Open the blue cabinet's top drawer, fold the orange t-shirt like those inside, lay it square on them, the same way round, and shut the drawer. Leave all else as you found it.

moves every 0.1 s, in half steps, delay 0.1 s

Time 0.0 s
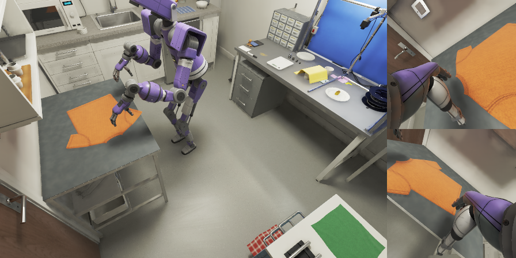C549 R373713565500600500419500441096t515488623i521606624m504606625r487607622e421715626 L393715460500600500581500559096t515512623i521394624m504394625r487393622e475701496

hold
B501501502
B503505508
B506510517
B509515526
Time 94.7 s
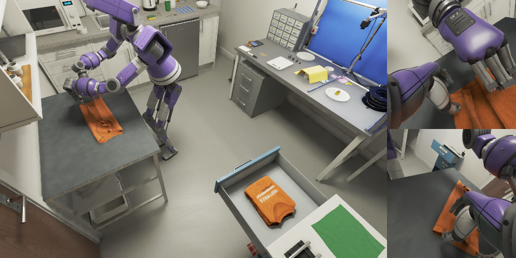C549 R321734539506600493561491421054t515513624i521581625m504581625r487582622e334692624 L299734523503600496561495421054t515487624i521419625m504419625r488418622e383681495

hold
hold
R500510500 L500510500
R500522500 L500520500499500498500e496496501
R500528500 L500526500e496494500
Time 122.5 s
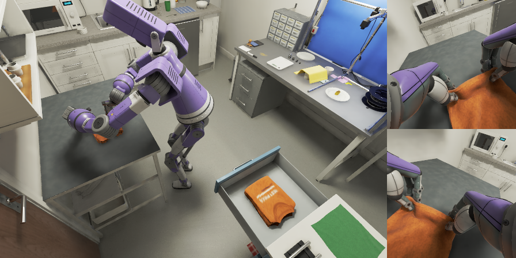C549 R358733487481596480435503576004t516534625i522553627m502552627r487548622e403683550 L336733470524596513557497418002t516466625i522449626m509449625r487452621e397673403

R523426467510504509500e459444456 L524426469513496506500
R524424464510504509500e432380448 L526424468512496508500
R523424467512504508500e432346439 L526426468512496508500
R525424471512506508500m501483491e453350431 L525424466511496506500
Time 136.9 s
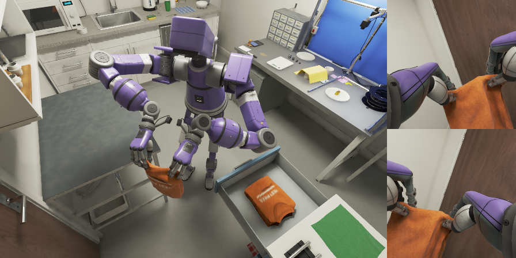C549 R456671348509582443463450422000t525536625i521554627m504547625r488547622e404614434 L483671340460582459516550585002t511465624i522449626m509446626r486450623e577671381

Lr502508496 B504513581
B505513581
B505512579
B504512575
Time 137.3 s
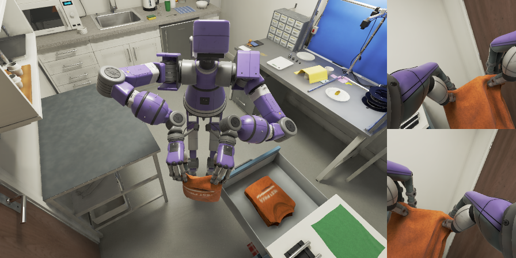C549 R494671335522582447483450415000t526536625i521553627m504546625r488547622e423614404 L522671333471582450495550586002t510465624i522449626m509446626r487451622e604671397

B504512574
B504511570
B503510566
B503510562
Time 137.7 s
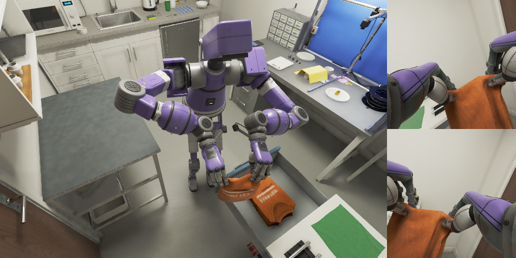C549 R531671331534582454503450413000t527536625i521553626m504546624r488547622e445614383 L558671336483582445476550583002t510465624i522449626m509446626r487451622e623671416

B503509557
B503508554
B503508549
B503507545
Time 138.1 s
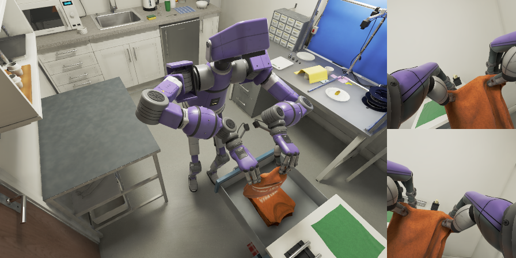C549 R559671334541582460518450415000t527536624i521553626m504545624r488547622e466614370 L586671344493582443461550577002t509465624i522449626m510446626r487452622e636671434

Lt511458478 B503506541
B502505534
B502505529
B501504523
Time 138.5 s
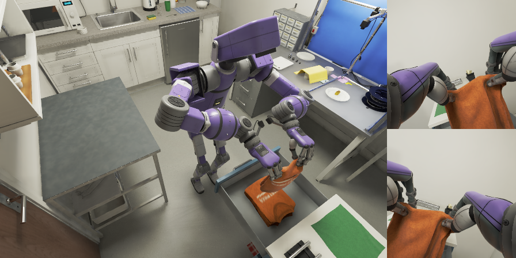C549 R579671339546582466528450418000t527536624i521553626m504545624r488547622e482614363 L604671352500582443452550572002t509465624i522449626m510446626r487452622e642671448

B501503518
B501502512
B501501507
hold
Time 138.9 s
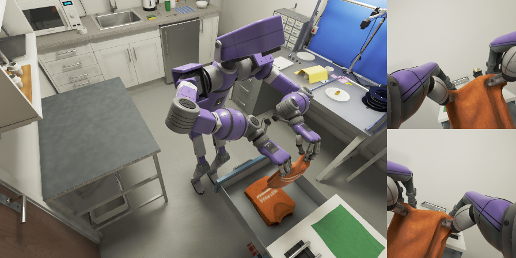C549 R588671343548582468533450420000t527536624i521553626m504545624r488547622e490614361 L612671357503582443448550569002t509464624i522450626m510446626r487452622e645671454

hold
hold
hold
hold
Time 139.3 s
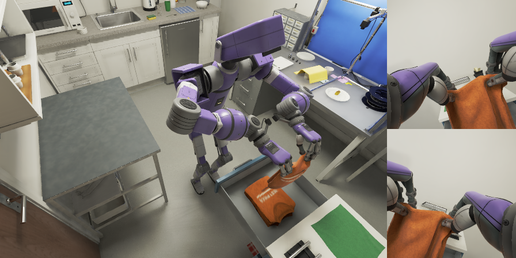C549 R588671343548582469533450420000t527536624i521553626m504545624r488547622e490614360 L612671357504582443448550569002t509464624i522450626m510446626r487452622e645671455

R500500500
L500500500
hold
hold
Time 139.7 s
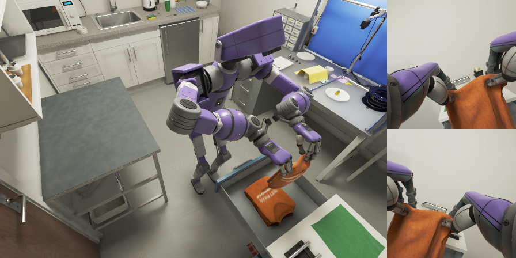C549 R589671343548582469533450420000t527536624i521553626m504545624r488547622e490614360 L613671357504582443448550569002t509464624i522450626m510446626r487452622e645671455

hold
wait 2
R506502487498500501500 L507502486
R512504471497500499500 L515504472497498499500
R518508460497500497500 L517508463495498498500
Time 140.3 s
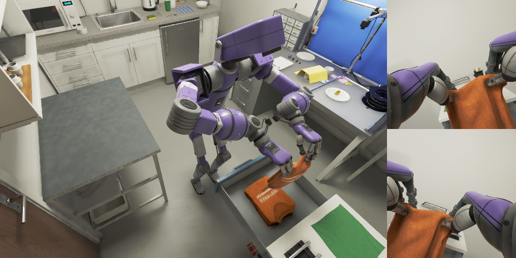C549 R589671342548582468533449420000t527536624i521553626m504545624r488547622e491614360 L613671356504582443448550569002t509464624i522450626m510446626r487452622e645671454

R520512453497500497500e517512495 L521512457495498498500
R522518452495502498500 L523518454495498498500
R522520452494502496500 L523522456494496496500e488506487
R522526452494500496500 L523528456492496497500e487506490
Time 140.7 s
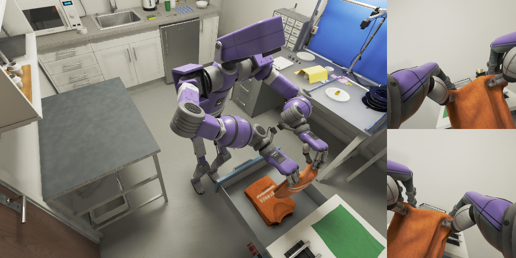C549 R593674332549580466532447422000t527536624i521553626m504545624r488547622e494618359 L618674347506580441447553566001t509464624i522450626m510446626r487452622e643673451

R519534456494500496500 L521534457492496497500
R518544458494502496500 L521544461494498496500
R515546462493502494500 L519546467492498497500
R511550470493502494500e508564493 L515550472492496497500
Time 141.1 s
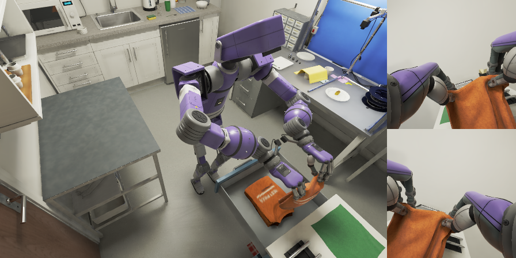C549 R598681323551577462531443424000t527537624i521553626m504545624r488547622e499625357 L622681337510577437447557563001t509464624i522450626m510446627r487452622e640676448

R507552475494502496500 L511554478494496496500
R504554479 L507554484495498498500
R503550486496500495500 L504552490495498498500
R501544491496500495500 L504546494495498498500
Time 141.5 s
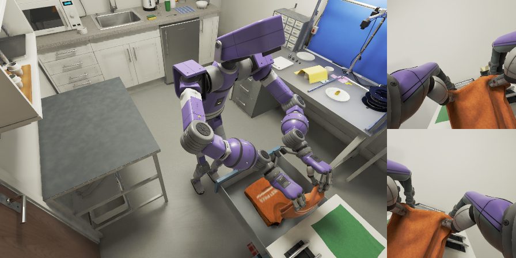C549 R600692317552575459529439426000t528537624i521553626m504545624r488547622e501637356 L625692332512574434447561559001t509464624i522449626m510446627r487452621e635682448

R499536492497502497500e510528503 L503538497495498498500e488516503
R498520494e509512501 L502522499
R499506498
hold
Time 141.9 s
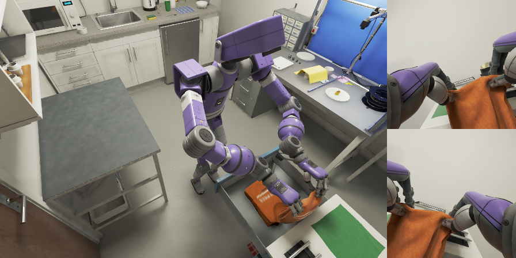C549 R601699316554573457527437427000t528537624i521553626m504545624r488547622e503643357 L625699331514572432447563557001t509464624i522449626m510446627r487452621e633685448

hold
hold
hold
hold
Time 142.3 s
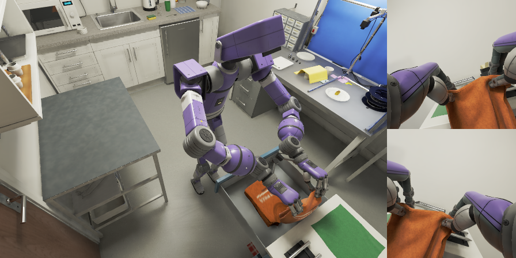C549 R601700316554573457527437427000t528537624i521553626m504545624r488547622e503643357 L625699331514572432447563557001t509464624i522449626m510446627r487452621e632685448

hold
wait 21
R497502499 L503502501
R496518500 L501518504
R494534502 L499536507
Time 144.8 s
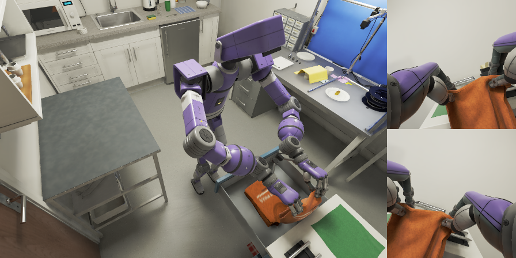C549 R601700316554573457527437427000t528537624i521553626m504545624r488547622e503644357 L625700331514572432447563557001t509464624i522449626m510446627r487452621e632685448

R490544513 L492544516503500501500
R484540524503498501500e480534504 L486542525505500502500
R476542536506498504500 L481544538506502504500
R472540544509498505500 L476542546508504503500
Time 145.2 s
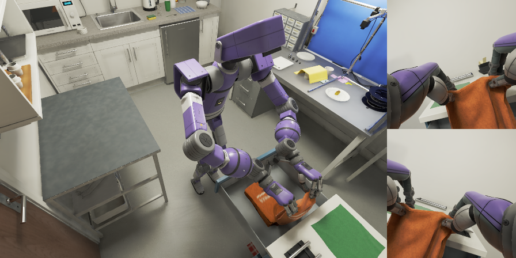C549 R599708319554573458528438427000t528537624i521553626m504545624r488547622e502650357 L623708334513574434447562558001t509464624i522449626m510446627r487452621e631689451

R471544551511498506500 L474544554510504504500e511510537
R468546554512496508500 L472546559512504508500e511508539
R467548557515496509500 L471550561515504509500e510508541
R467548558515496509500 L470550560516504508500
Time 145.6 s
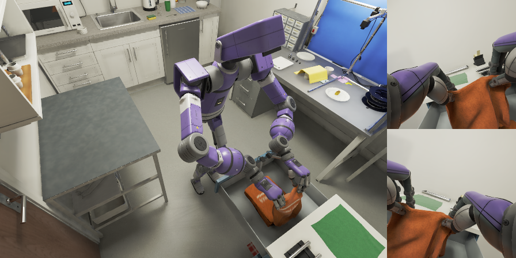C549 R593718330551579465533445423000t528537624i521553626m504545624r488547622e498654358 L617718345508578439446555564001t509464624i522449626m510446627r487452621e632692459

R467552557515494511500e486508502 L469550558518506508500
R468546549515494511500e489504500 L474546554516506508500
R480528530511498506500 L485530532511504506500
R492510512 L494512513
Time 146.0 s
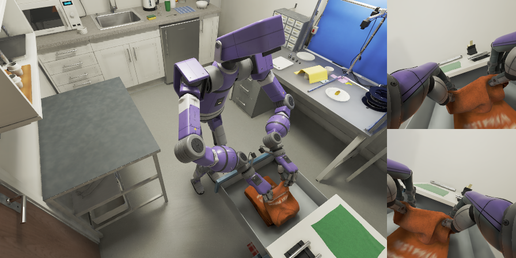C549 R586728342546585476540456420000t528537624i521553626m504545624r488547622e495656358 L611728357501585448445544571001t509464624i522450626m510446627r487452621e633694467

hold
R499500498501500502500
hold
hold
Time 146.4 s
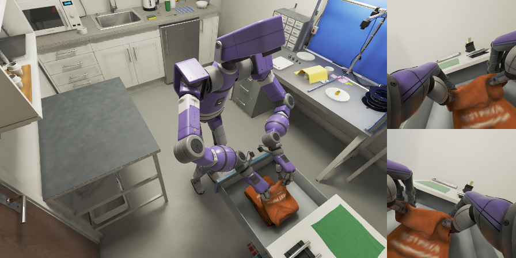C549 R585730344545586478540458419000t528537624i521553626m504545624r488547622e494656358 L610730359500587450445542573001t509464624i522450626m510446626r487453621e633694468

hold
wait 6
R486518519509498505500e483514505 L490518519509502505500
R476536538517496510500e475520508 L479536539516506508500
R474542543520494511500e483512505 L476542546520506511500
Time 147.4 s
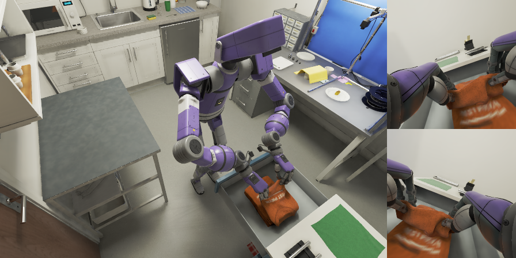C549 R583733347542589482543463418000t528537624i521553626m504545624r488547622e493657359 L608733362497589454445537575001t509464624i522450626m510446626r487453621e634694468

R475540540520494511500e492502501 L479542543520506511500
R477538535518494512500 L482540535519506510500
R480536530515494511500 L484536530519506510500
R484532524515496509500 L486532525516506508500
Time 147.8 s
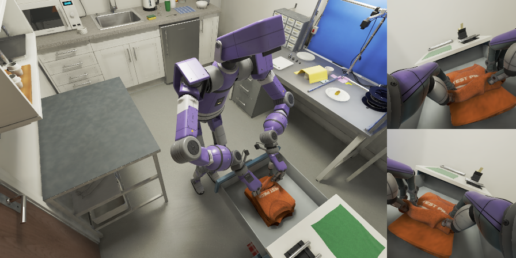C549 R578741356535593495549477416000t528536624i521553626m504545624r488547622e491659359 L603742371488593466446523581001t509464624i522450626m510446626r487453621e635693472

R487526516512496508500 L490526519511504506500
R493516509 L494516513506502504500
R495506504503500503500
hold
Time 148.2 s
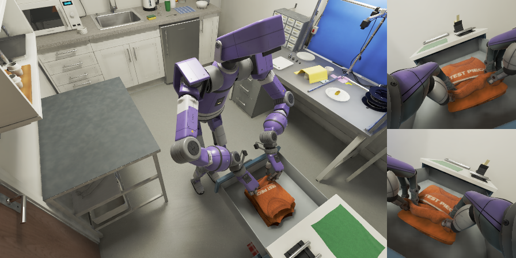C549 R577746359531595502552485416000t528536624i521553626m504545624r488547622e491660360 L601745374484595472448516584001t509464624i522450626m510446626r487453621e635693472

L499504503503500501500
hold
hold
hold
R500502496497500499500 L502502499499498498500
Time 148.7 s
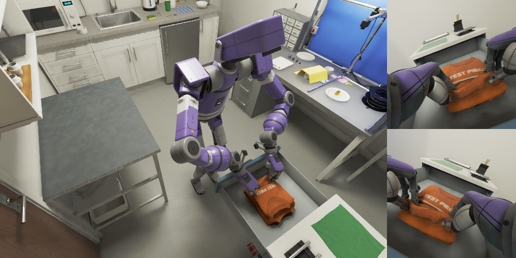C549 R576746359531595502552485416000t528536624i521553626m504545624r488547622e491660359 L601746374484595473448515584001t509464624i522450626m510446626r488453621e635693472

R503500492497500497500 L503500497497496497500
R504498490494500496500 L504500494494494496500
R504498488494500496500 L506498493492494497500
R504498488494500496500 L506498493492494497500
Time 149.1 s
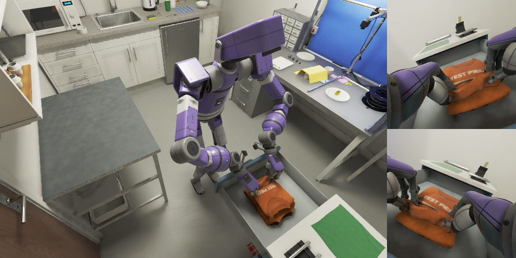C549 R577745358534594499552481417000t528536624i521553626m504545624r488547622e490661360 L602745373487594469446519582001t509464624i522450626m510446626r488453621e634694473

R506498487494500496500e502500499 L505498491494494496500
R505498485494498496500 L505500491494494496500
R505498485494500496500 L506500493494496496500
R503500490t494541478
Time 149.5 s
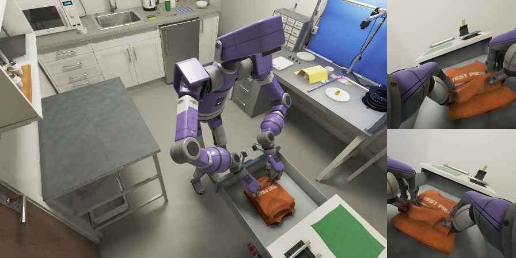C549 R579745355536593496552476418000t528537624i521553626m504545624r488547622e490661360 L603744371491593464443524578001t509464624i522450626m510446626r488453621e632696473

R502500495497500499500
L502502499
hold
R499500496 L502498499500498500500
